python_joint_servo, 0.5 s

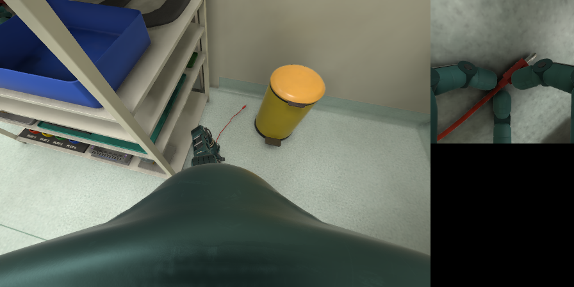R joints -11 28 39 -28 -84 -90, 417 41 3, -35 14 -93, -16 96 21, 17, tips 0 -15 136, 17 10 135, -14 8 137. Torso joints 20. Base. Head 0 63. Camera 92 0 895, 46 0 -89, 0 -100 0
arm.servo_j([-0.185, 0.480, 0.674, -0.494, -1.466, -1.568])
arm.gripper.move(0.017)
arm.move_thumb(0.000, -0.015, 0.136)
arm.move_index(0.017, 0.010, 0.135)
arm.move_middle(-0.014, 0.008, 0.137)
torso.move(0.020)
base.move(0.000, 0.000, 0.000)
head.move(-0.001, 1.099)

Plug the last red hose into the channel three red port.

arm.servo_j([-0.184, 0.498, 0.605, -0.496, -1.419, -1.545])
arm.gripper.move(0.005)
arm.move_thumb(0.000, -0.008, 0.136)
arm.move_index(0.014, 0.008, 0.137)
arm.move_middle(-0.007, 0.003, 0.137)
torso.move(0.019)
head.move(0.001, 1.098)
